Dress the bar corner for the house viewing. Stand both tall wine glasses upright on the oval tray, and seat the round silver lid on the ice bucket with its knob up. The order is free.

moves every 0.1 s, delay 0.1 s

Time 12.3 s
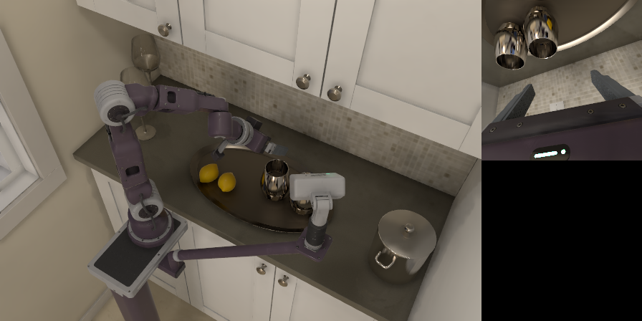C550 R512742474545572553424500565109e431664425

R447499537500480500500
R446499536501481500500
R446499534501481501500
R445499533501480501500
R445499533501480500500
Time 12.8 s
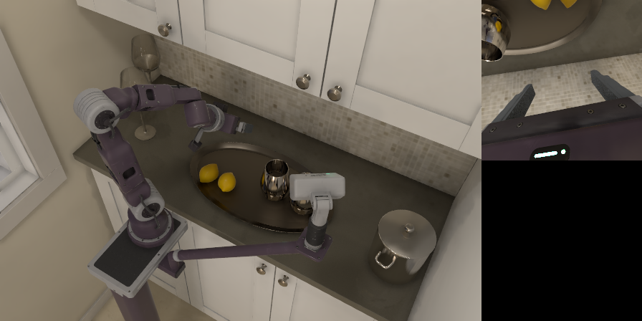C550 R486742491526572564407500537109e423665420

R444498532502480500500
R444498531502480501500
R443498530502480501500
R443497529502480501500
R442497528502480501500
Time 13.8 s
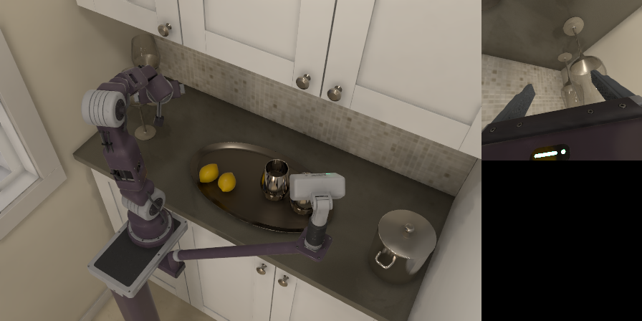C550 R430741519480568570404501472109e426665421

R460497516501486501500
R472498511501490501500
R485499506
R494499502501498501500
R499499501
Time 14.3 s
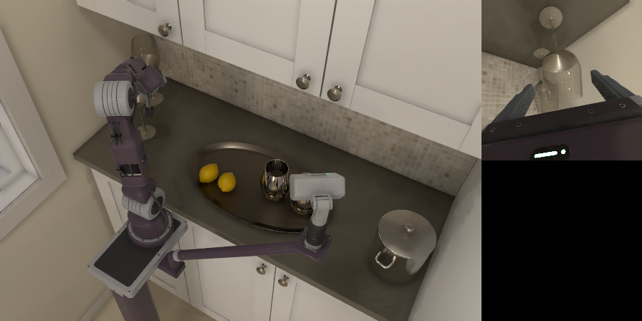C550 R416740525467567566410500456109e430664428

hold
hold
R497506506
R494513512
R490520519
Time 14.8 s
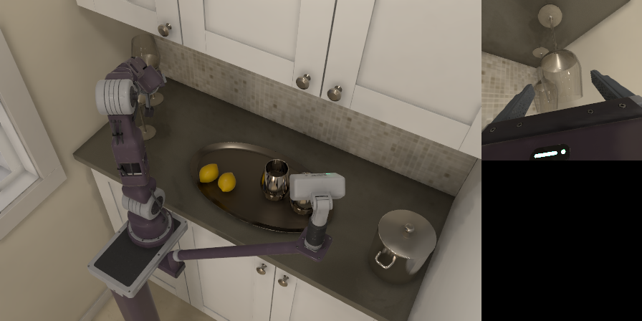C550 R415742527467567567411500455109e431664430

R488523523
R488522522501500500500
R491518519
R493513515
R494510512
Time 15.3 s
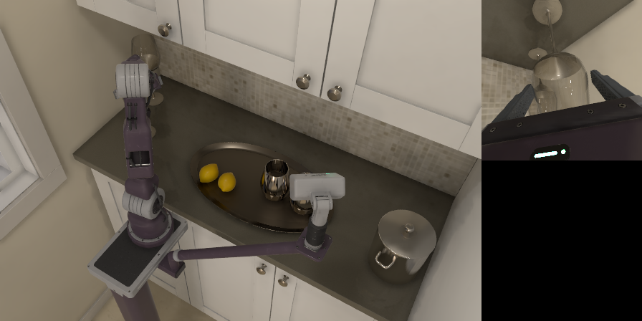C550 R410752537467566567410500455109e437667445

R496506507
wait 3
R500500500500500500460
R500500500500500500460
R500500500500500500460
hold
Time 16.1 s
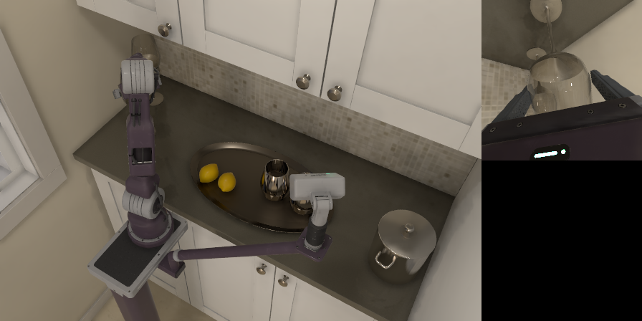C550 R408754539467566567410500455109e438668450

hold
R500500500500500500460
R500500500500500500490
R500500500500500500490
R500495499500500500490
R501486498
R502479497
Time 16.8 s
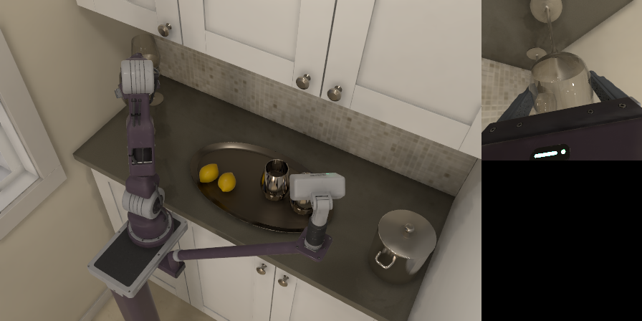C550 R408753539467566567411500455098e438668450

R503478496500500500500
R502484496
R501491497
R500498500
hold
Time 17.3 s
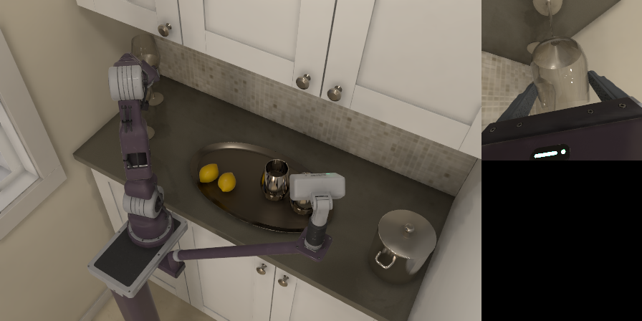C550 R409745538467566567411500455099e434666442

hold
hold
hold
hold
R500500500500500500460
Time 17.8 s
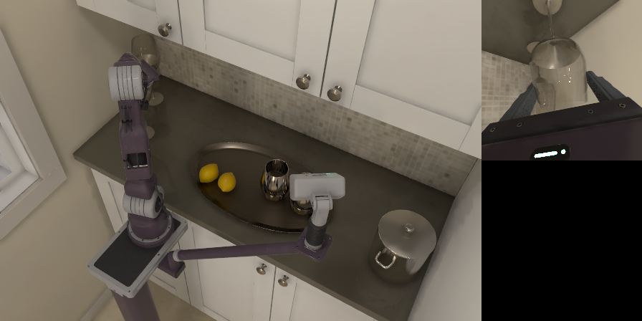C550 R409745538467566567411500455093e434666443

R500500500500500500517
hold
hold
hold
hold
hold
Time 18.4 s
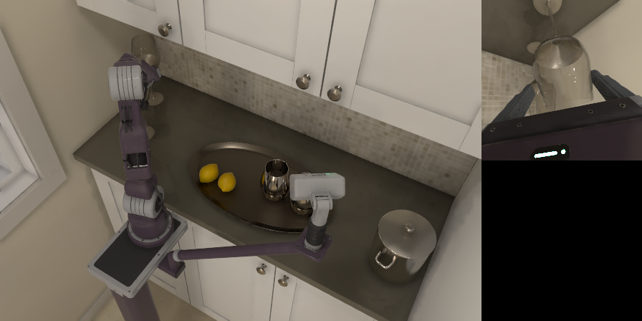C550 R409745538467566567411500455110e434666443

R500501500
R498504500
R496507501
R496513502
R497518502
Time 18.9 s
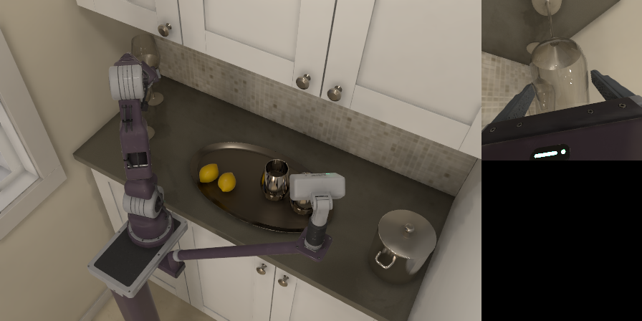C550 R409746538467566567411500455110e434666444

R498518501
R499515500
R500508500
hold
hold
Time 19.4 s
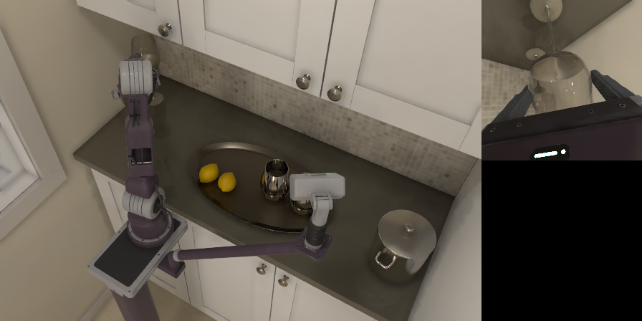C550 R408754539467566567410500455110e438668450

hold
R500500500500500500460
R500500500500500500460
R500500500500500500460
hold
R500500500500500500460
R500501499500500500490
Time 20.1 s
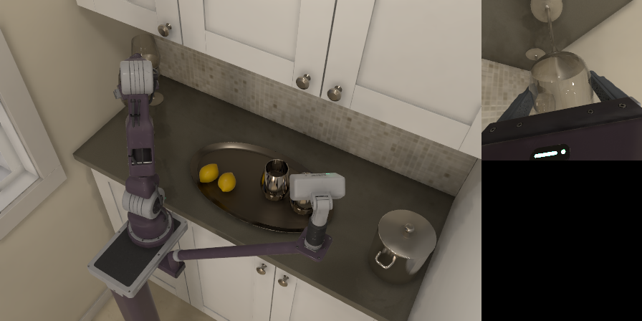C550 R408754539467566567411500455098e438668450

R500495499500500500490
R501486498500500500490
R502479497
R503478495
R502483496
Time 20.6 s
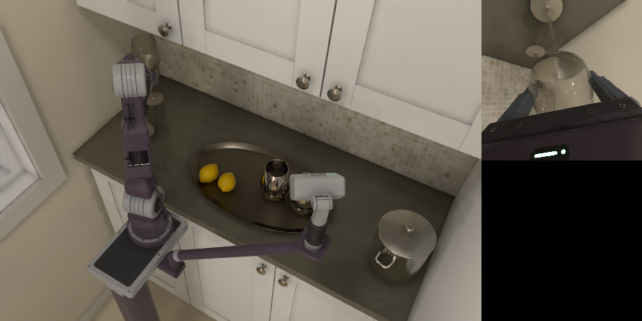C550 R408748537466566567411500455098e435667445

hold
hold
hold
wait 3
R510499497500503500500
R522497493500506500500
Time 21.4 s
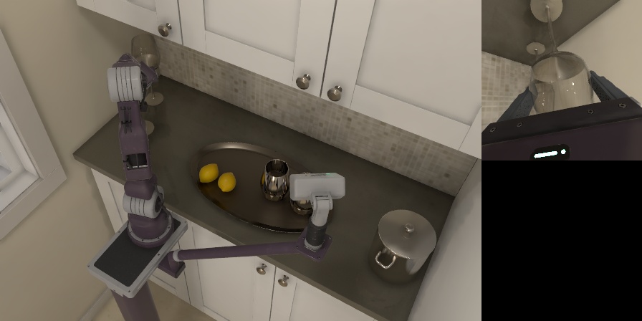C550 R409745537467566567411500455098e434666442

R537496489500510500500
R546497487500514500500
R553499485500516500500
R557500484499518500500
R559502483499519500500
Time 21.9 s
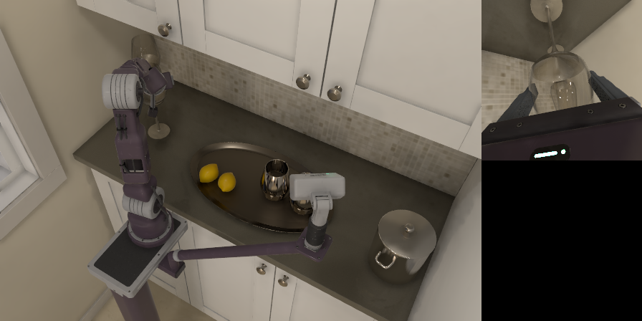C550 R427744531479566572404500473098e433665433

R559503482500520499500
R558503481500519499500
R559501480499518499500
R557499479499516500500
R557496478500515500500
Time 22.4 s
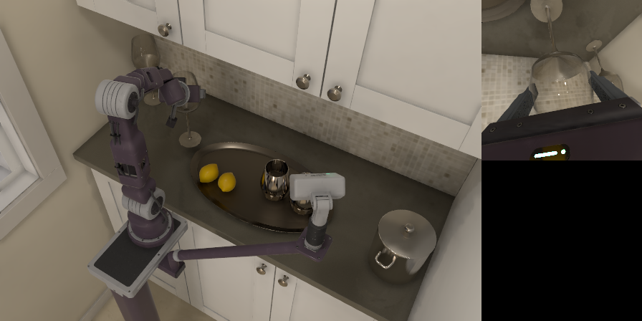C550 R455744522503566575400500504098e432664428

R555494477500514500500
R555493476500513499500
R554493476500512499500
R555493475500511499500
R555494475499511500500
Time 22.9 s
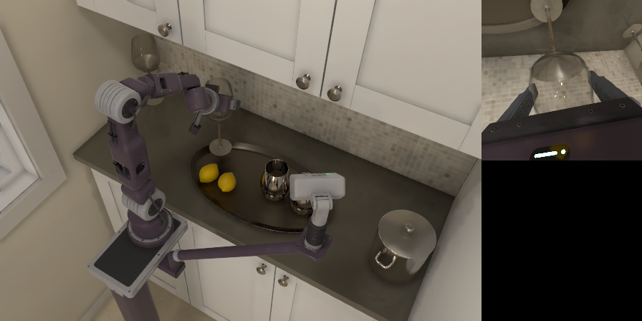C550 R483741511519566573403499526098e433664426

R554496475500511500500
R551501477500510499500
R546506479500509499500
R533516484500506499500
R519523490500504500500
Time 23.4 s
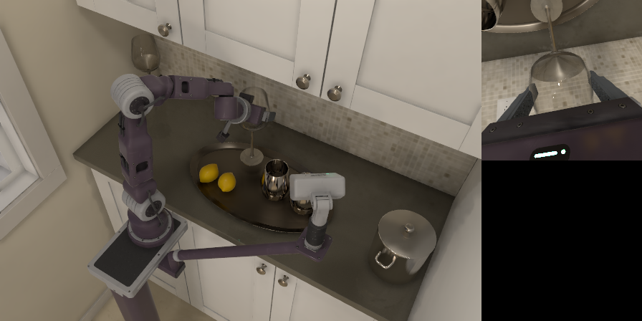C550 R508741499531566568409500542098e440665431

R508524496
R503521498
R500516499
R499513500
R500508500
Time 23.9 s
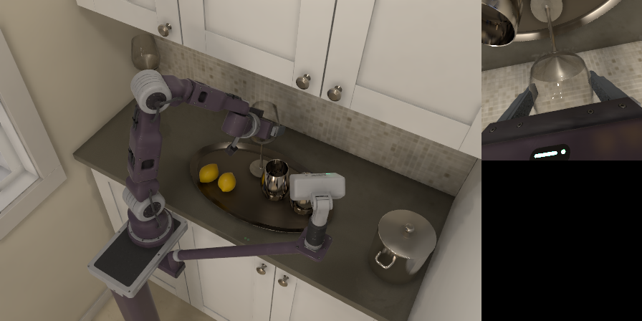C550 R514751496534566567411500545098e448666436

hold
hold
hold
R500502500499500500512
hold
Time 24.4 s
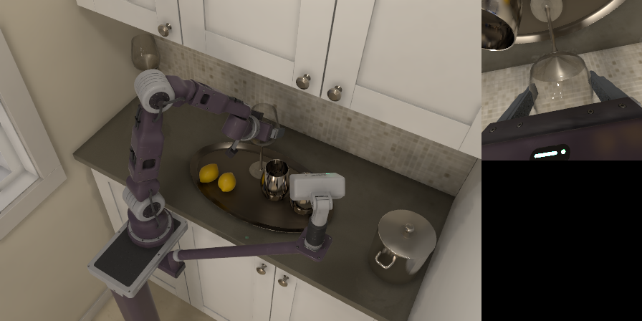C550 R514753496534566567411500545098e449667437

hold
hold
hold
hold
hold
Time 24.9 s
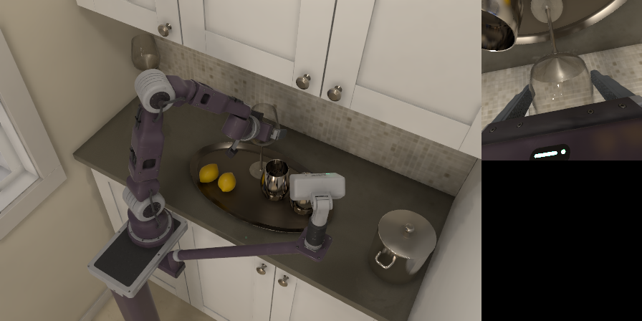C550 R514753496534566567411500545110e450667437

hold
R496494493
R492487485
R488480477
R486477473
R478474471500501500500
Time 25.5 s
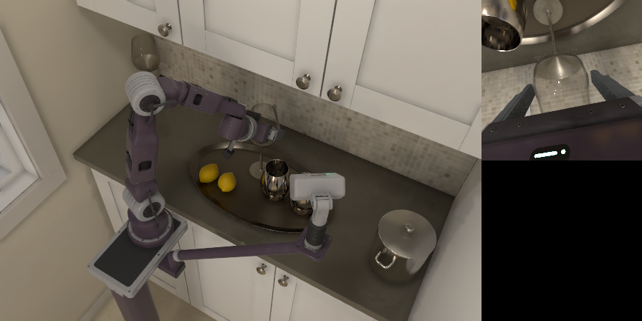C550 R511749491534566567411500545110e444665432

R470476474
R460481485
R454489499500499500500e453506474
R450495514501497500500
R449499526502495499500
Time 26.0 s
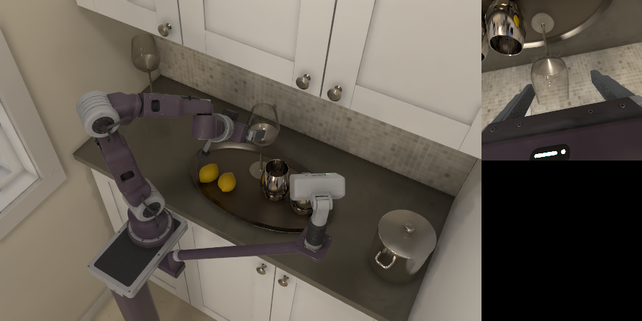C550 R495738482534566567411500546110e421665417

R451501534503493499500
R453502538503493499500
R454503541504492499500
R455503543504491499500
R456502544504490500500
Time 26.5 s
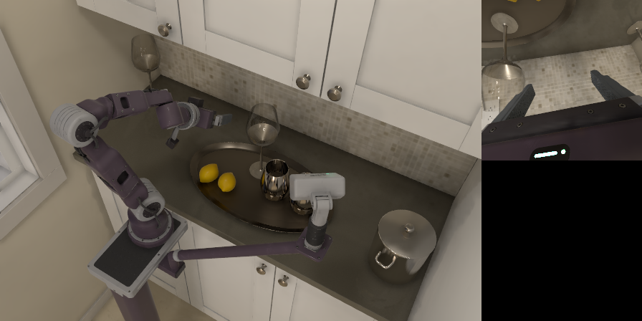C550 R471739498530562573407501537110e413668413

R457501546504489500500
R459501546505489500500
R460502546505489499500
R460502546504488499500
R460500547504487500500
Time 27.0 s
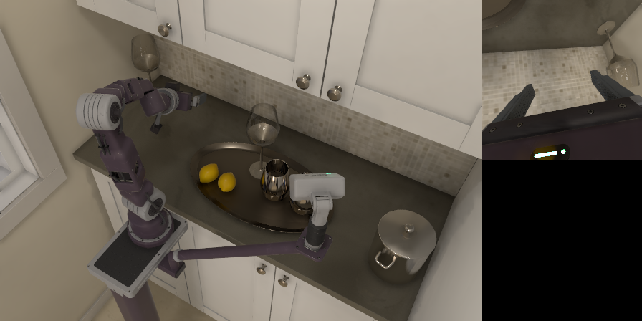C550 R451741521518557580402500522110e426665421

R459499548504486500500
R458499550504485501500
R459500549504485501500e505507543
R460500549504484501500
R461500546504483500500
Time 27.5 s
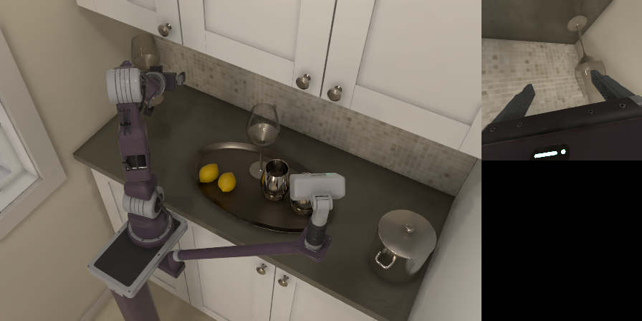C550 R433742544499552585400500499110e434666442

R468499542503485500500
R475499533502488501500
R481500524502490501500
R490500513
R495499506
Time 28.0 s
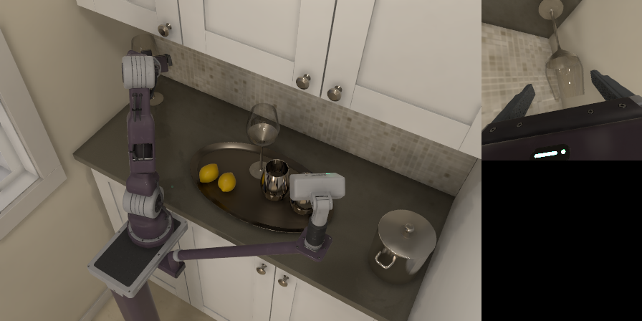C550 R418742563478549584403500475110e439671459

hold
hold
R500500500
R499503503
R497507511
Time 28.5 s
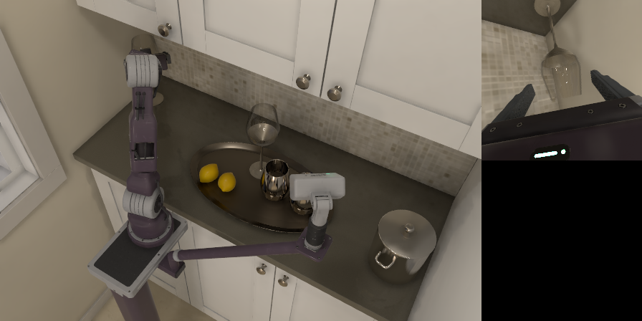C550 R417742564478548585403500474110e439671459

R495512520
R493517528501500500500
R492518530
R492517528
R494513522
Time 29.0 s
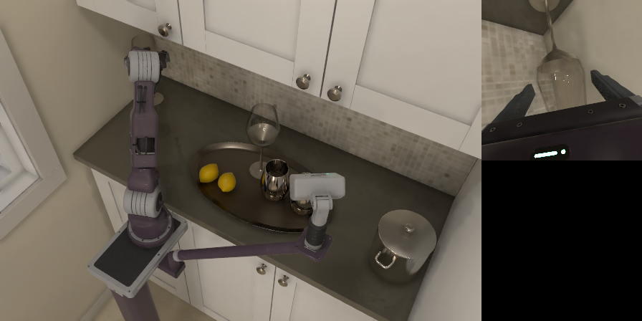C550 R414749576478548585403500474110e438677471

R496511518
R497507512
R499503506
hold
hold
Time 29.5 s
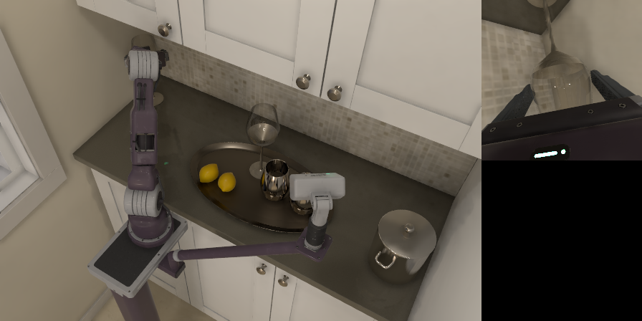C550 R412753583478548585403500474110e435682478

R499500500500500500460
R499500500500500500460
R500500500500500500460
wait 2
R499500500500500500490
R500499500500500500490
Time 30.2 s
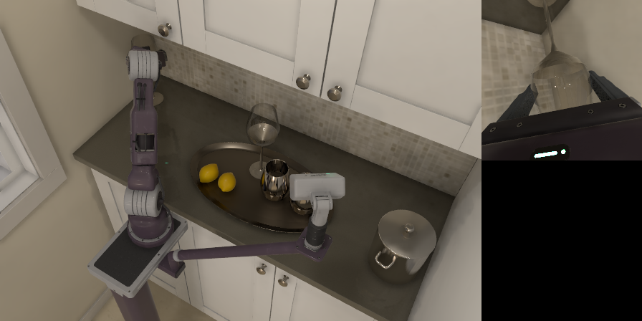C550 R412753583478548585403500474098e435682478

R500491499500500500490
R501482497
R501477495
R502479495
R501488497
hold
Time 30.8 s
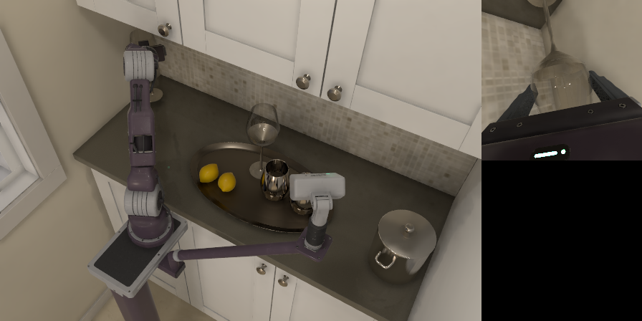C550 R413745581478548585403500474098e434679473

R500499500
hold
hold
R508500491500503500500
R517500481500507500500
R527500471500512500500
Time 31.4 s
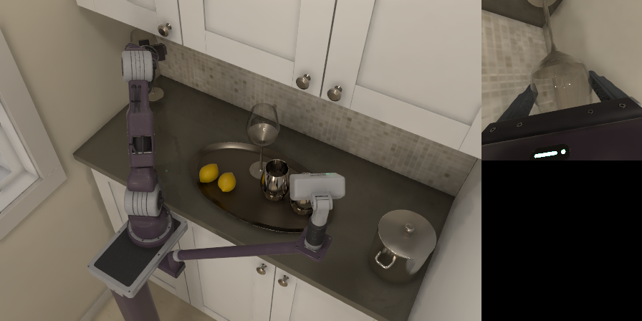C550 R415744579480548586403500477098e434678472

R535501464500515500500
R541501460499518500500
R546501458499520500500
R548502460499521500500
R550503462500521500500
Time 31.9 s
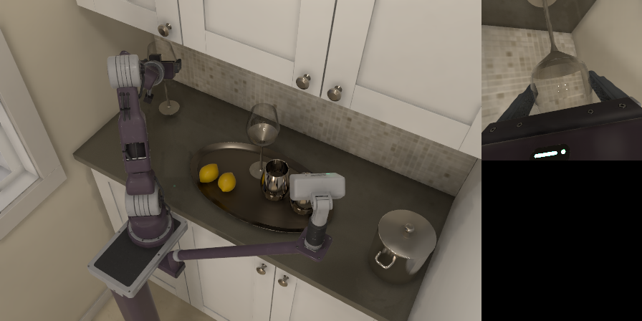C550 R433744560504547588400500505098e430671458

R551503466500521500500
R553503469500521500500
R552502475499521500500
R550500478499521500500
R546497478500521500500
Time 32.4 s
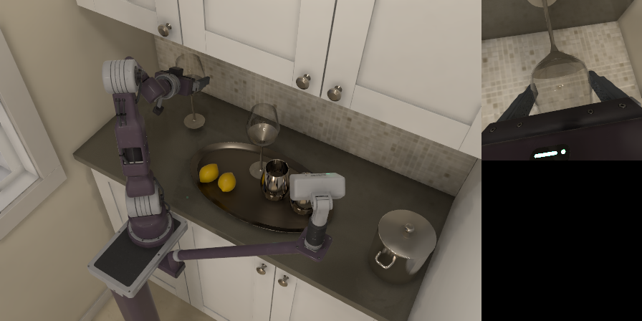C550 R459745545534548581408500539098e429668450

R542494475500521500500
R537490467500521500500
R531488460500521500500
R527487452500521500500
R524489448500521500500
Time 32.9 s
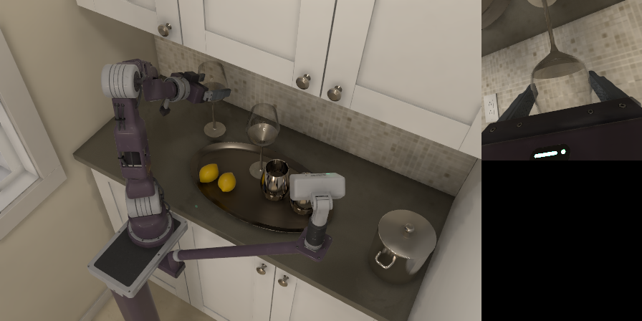C550 R477741529560547564427500569098e431666445

R521494447500520500500
R518501449499518500500
R512513461499514500500
R507523475500509500500
R503525489
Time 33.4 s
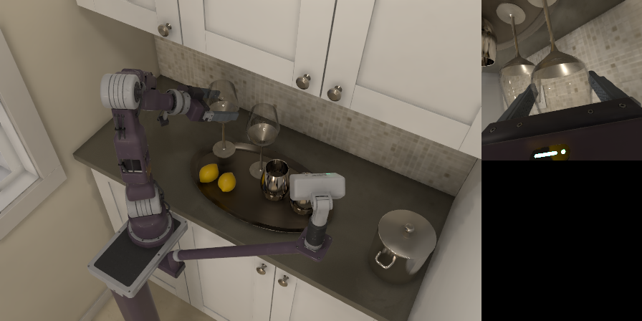C550 R485742506576548544450499586098e432665434

R501522496
R500518499
R500514500
R500508500
hold
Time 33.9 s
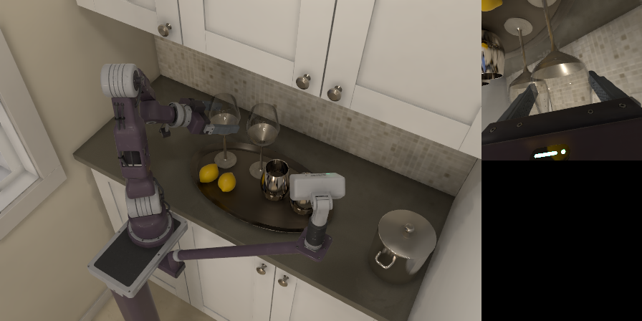C550 R486752504577548543451499587098e430667445

hold
R500501500500501500512
hold
hold
hold
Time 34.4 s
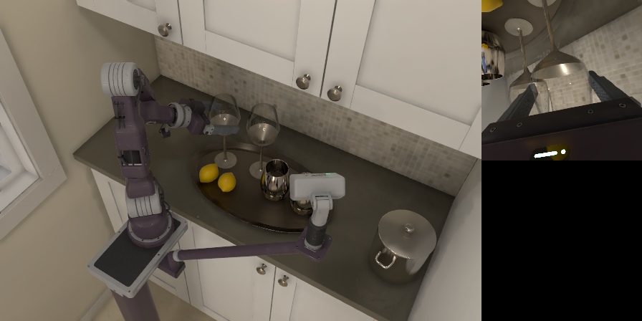C550 R486752504577547542452500588108e430667447

R499500499
R493496496
R486491492
R480485489
R478479488
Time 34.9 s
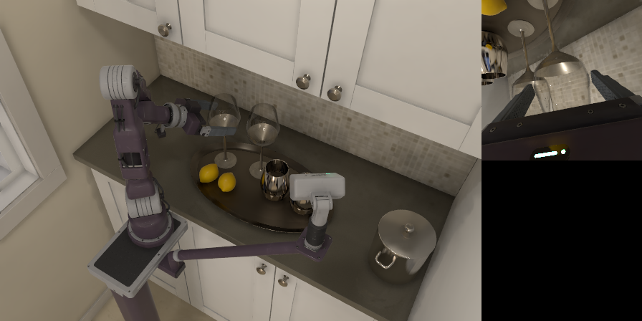C550 R482750502577547542452500588110e430666443

R479468488
R483459490
R490456494
R497458499
R502467501500500500500
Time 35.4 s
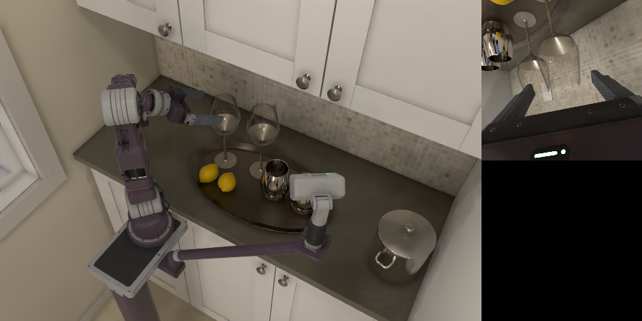C550 R474732497577548542452500588110e434664422

R503476501
R502487501
hold
hold
hold
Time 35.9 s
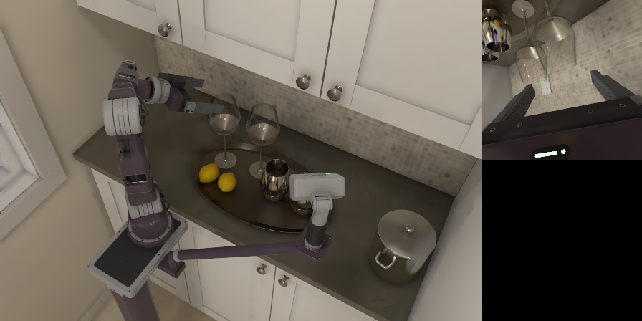C550 R475724498577548542452500588110e436665416

hold
hold
hold
hold
hold
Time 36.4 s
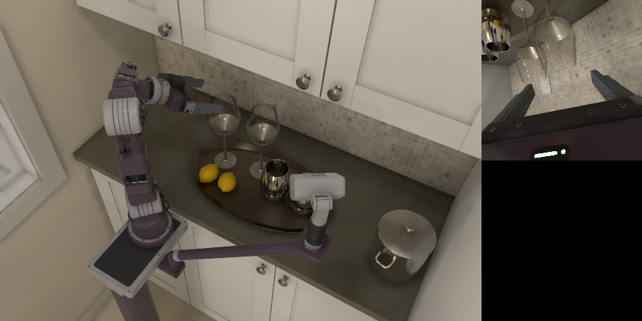C550 R475724498577548542452500588110e436665416

hold
hold
hold
hold
hold
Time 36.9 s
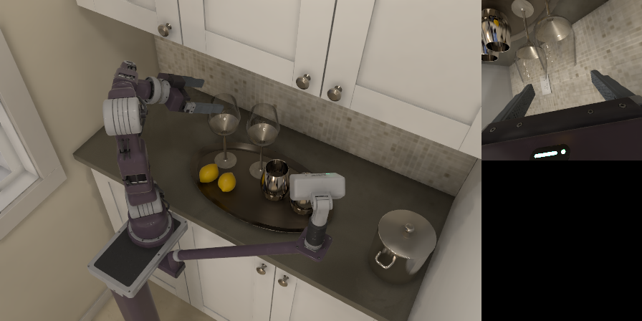C550 R475724498577548542452500588110e436665416

done
